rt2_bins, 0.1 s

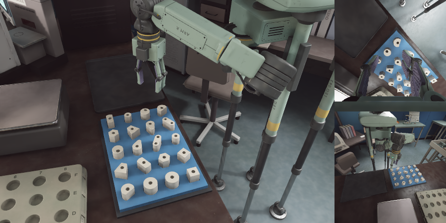R 575 68 160, 1 -1 -100, -70 71 -2, 60. Base. Camera 753 801 659, -23 -73 -64, -95 31 0

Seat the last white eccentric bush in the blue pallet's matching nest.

0 120 126 131 128 129 128 85 128 128 128
